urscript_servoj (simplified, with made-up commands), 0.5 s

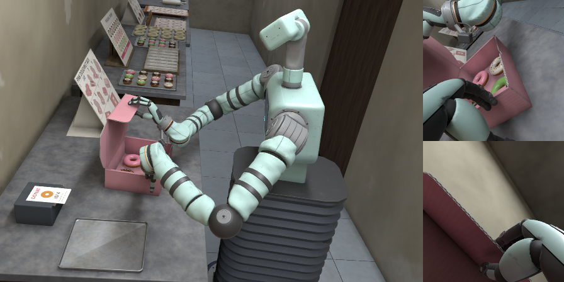R joints 52 25 -63 96 -48 -89 125, 578 -27 1055, 100 0 -5, 5 0 100, 12, tips 13 32 104, 17 57 107, 3 57 107. L joints 32 48 -22 108 103 -85 -8, 455 176 886, 2 -7 -100, -31 95 -7, 55, tips 13 -8 105, 18 -74 105, 4 -76 105. Torso joints 248. Base. Camera 255 1302 1676, 1 -88 -47, -99 -8 13
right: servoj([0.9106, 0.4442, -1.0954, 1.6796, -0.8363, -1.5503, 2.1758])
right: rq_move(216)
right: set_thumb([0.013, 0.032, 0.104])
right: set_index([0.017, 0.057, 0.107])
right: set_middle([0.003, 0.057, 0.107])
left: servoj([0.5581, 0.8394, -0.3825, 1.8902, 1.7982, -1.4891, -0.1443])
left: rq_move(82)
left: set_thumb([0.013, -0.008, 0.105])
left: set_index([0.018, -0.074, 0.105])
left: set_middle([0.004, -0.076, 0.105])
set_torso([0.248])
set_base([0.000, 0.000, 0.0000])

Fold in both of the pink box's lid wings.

right: servoj([0.8005, 0.4741, -0.9796, 2.0454, -0.5972, -1.6266, 1.9478])
right: rq_move(140)
right: set_thumb([0.013, 0.015, 0.105])
right: set_index([0.018, 0.064, 0.105])
right: set_middle([0.003, 0.065, 0.105])
left: servoj([0.4961, 0.8344, -0.3009, 1.9405, 1.7339, -1.3761, -0.0509])
left: rq_move(150)
left: set_thumb([0.013, -0.019, 0.104])
left: set_index([0.018, -0.062, 0.104])
left: set_middle([0.004, -0.064, 0.104])
set_base([0.000, 0.000, 0.0002])
